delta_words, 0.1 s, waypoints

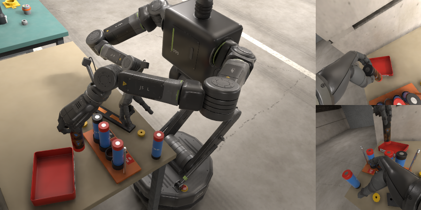R -2 781 724, 55 65 -53, -69 0 -72, 96, tips 15 -10 124, 24 104 124, 6 104 126, -10 41 66, -21 39 60. L -208 674 581, -12 98 17, 80 -1 60, 31, tips 15 -22 124, 25 -68 125, 7 -69 125, -10 -42 56, -22 -41 51. Base. Camera 925, 6 69 72, 100 -9 0

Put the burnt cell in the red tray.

R right 10 up 1 near 9 tipaway 0t500500500i500500500m500500500r500500500l500500500 L left 61 down 34 near 31 tipaway 0 close 14t503462485i497517494m498520492r500501501l501501500 B500500500
